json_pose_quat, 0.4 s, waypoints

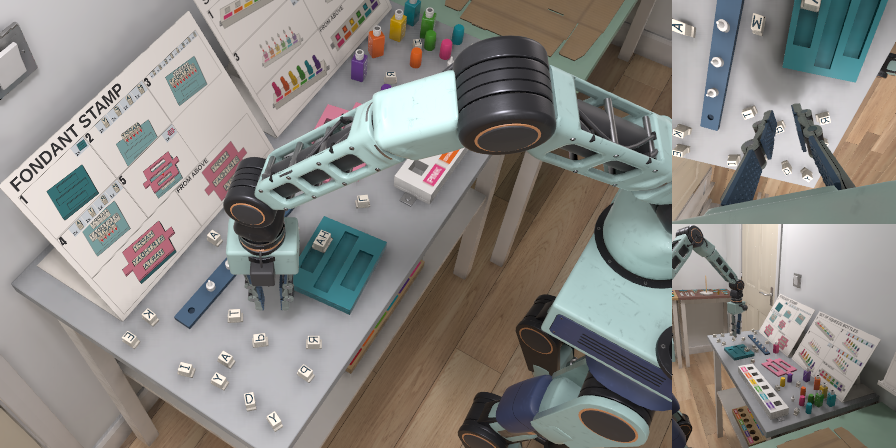R 468 309 78, 0 0 -100, -83 -55 0, 26. Base. Camera 75 722 1156, 30 -45 -84, -83 -55 0
{"arm": {"position": [0.468, 0.309, 0.078], "rotation": [0.002, 0.882, -0.472, -0.001], "gripper": 0.026}, "base": [0.000, 0.000, 0.000]}

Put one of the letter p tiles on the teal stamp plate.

{"arm": {"position": [0.466, 0.348, 0.066], "rotation": [-0.001, 0.911, -0.413, -0.002]}}
